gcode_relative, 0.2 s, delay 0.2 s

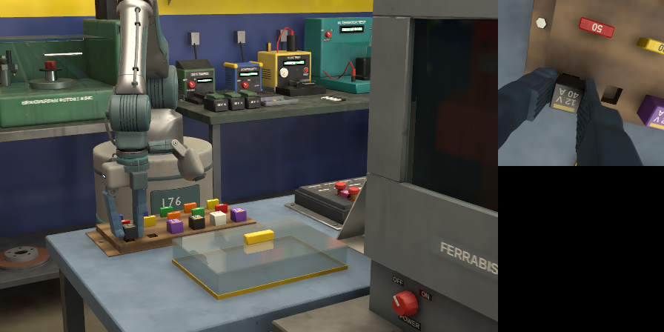R 518 -247 33, -1 0 -100, 2 100 0, 27. Base. Camera 1811 -702 499, -85 48 -24, 49 87 0

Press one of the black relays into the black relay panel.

G91 G1 X4.4 Y30.7 Z31.5 A0.0 B0.0 C0.0 S0.0
